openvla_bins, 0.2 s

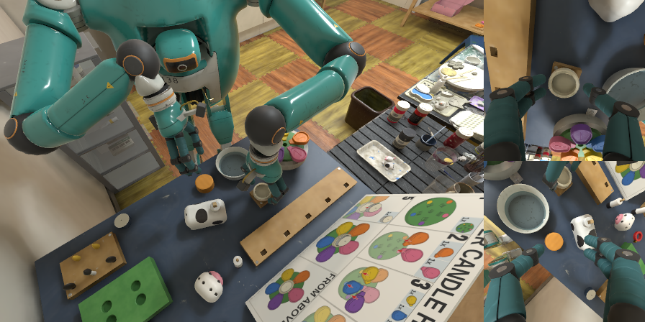R -112 -5 531, 32 75 58, -7 63 -77, 61, tips 0 -40 146, 12 38 147, -12 38 147. L 55 73 577, 6 58 81, -73 -53 43, 57, tips 0 38 145, 12 -36 146, -12 -36 147. Base. Camera 568, -4 -56 -83

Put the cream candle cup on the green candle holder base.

128 128 128 128 128 128 123 128 128 128 128 128 128 128 128 128 128 130 130 128 128 128 116 128 128 128 128 128 128 128 128 128 128 128 128
